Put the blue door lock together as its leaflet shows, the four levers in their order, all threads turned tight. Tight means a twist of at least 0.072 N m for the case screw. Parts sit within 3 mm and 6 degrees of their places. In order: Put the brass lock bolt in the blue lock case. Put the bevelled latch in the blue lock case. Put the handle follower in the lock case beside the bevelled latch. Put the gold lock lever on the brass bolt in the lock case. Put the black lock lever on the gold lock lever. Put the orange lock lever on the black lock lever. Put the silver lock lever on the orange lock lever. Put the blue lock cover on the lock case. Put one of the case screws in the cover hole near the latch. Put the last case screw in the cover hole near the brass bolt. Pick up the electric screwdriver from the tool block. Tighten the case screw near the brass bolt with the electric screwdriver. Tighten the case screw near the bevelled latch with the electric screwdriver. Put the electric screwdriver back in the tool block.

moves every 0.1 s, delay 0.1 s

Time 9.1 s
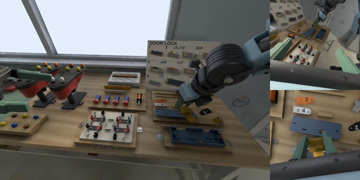C535 R542571326494593537597497523035e596477268 L439533305594526521522499403110e376577244

R499514485504519502500e497505511
R500522491502512502500e498511518
R500522496e503516519
R500517499e505516516
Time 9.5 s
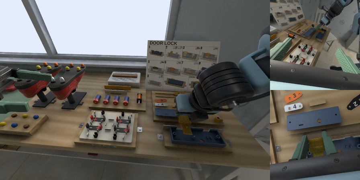C535 R541576319503590543600499494035e595479272 L439533305594526521522499403110e376577244

R500509500e504510509
Re501503503
hold
hold
